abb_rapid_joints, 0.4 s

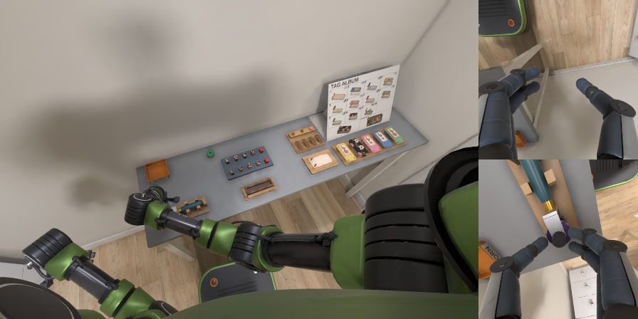R joints -59 22 70 -37 -78 -109, 421 216 97, -1 0 -100, -99 16 1, 28, tips 0 -23 145, 12 22 147, -12 22 147. L joints 46 -13 119 -23 -73 -144, 293 502 132, 0 0 -100, 15 99 0, 51, tips 0 34 145, 12 -33 146, -12 -33 146. Torso joints 782. Base. Camera 98 -12 922, 50 -12 -86, -22 -97 0
T_ROB_R: MoveAbsJ [-58.8,22.4,70.4,-37.2,-78.2,-109.1], vmax, fine, tool0;
T_ROB_R: g_MoveTo 28.0;
T_ROB_R: Set_thumb [0.0,-23.1,145.5];
T_ROB_R: Set_index [11.5,22.1,146.9];
T_ROB_R: Set_middle [-11.5,21.9,146.8];
T_ROB_L: MoveAbsJ [46.3,-13.3,118.9,-22.7,-72.6,-144.4], vmax, fine, tool0;
T_ROB_L: g_MoveTo 50.7;
T_ROB_L: Set_thumb [0.0,34.4,145.3];
T_ROB_L: Set_index [11.5,-33.4,146.5];
T_ROB_L: Set_middle [-11.5,-33.4,146.5];
Set_torso [782.0];
Set_base [0.0,0.0,0.0];

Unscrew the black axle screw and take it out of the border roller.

T_ROB_R: MoveAbsJ [-59.2,24.3,66.6,-39.3,-81.9,-101.0], vmax, fine, tool0;
T_ROB_R: g_MoveTo 15.0;
T_ROB_R: Set_thumb [0.0,-14.9,145.4];
T_ROB_R: Set_index [11.5,13.2,147.0];
T_ROB_R: Set_middle [-11.5,16.4,146.4];
T_ROB_L: MoveAbsJ [46.2,-13.3,118.9,-22.7,-72.6,-144.4], vmax, fine, tool0;
T_ROB_L: g_MoveTo 50.4;
T_ROB_L: Set_thumb [0.0,34.1,145.4];
T_ROB_L: Set_index [11.5,-33.8,146.7];
T_ROB_L: Set_middle [-11.5,-33.8,146.7];
